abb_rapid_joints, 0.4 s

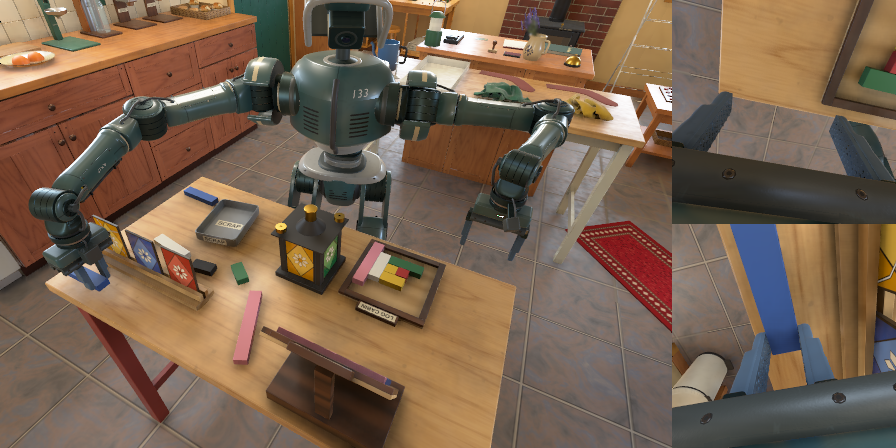R joints 90 47 -104 46 -81 80 -74, 574 -466 862, 0 0 -100, -96 29 0, 28. L joints 116 82 -113 113 -86 91 12, 378 400 939, 0 0 -100, -30 -95 0, 96. Torso joints 345. Base. Camera 1040 135 1510, -76 -10 -64, -16 99 3
T_ROB_R: MoveAbsJ [90.4,46.5,-103.7,46.4,-80.7,80.4,-74.2], vmax, fine, tool0;
T_ROB_R: g_MoveTo 28.3;
T_ROB_L: MoveAbsJ [116.3,82.1,-113.3,112.8,-85.7,91.0,12.3], vmax, fine, tool0;
T_ROB_L: g_MoveTo 96.2;
Set_torso [345.0];
Set_base [0.0,0.0,0.0];

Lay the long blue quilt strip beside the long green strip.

T_ROB_R: MoveAbsJ [103.6,57.4,-105.9,64.9,-81.8,89.2,-66.8], vmax, fine, tool0;
T_ROB_R: g_MoveTo 0.8;
T_ROB_L: MoveAbsJ [116.4,82.2,-113.2,112.9,-85.6,91.1,12.3], vmax, fine, tool0;
Set_torso [344.2];
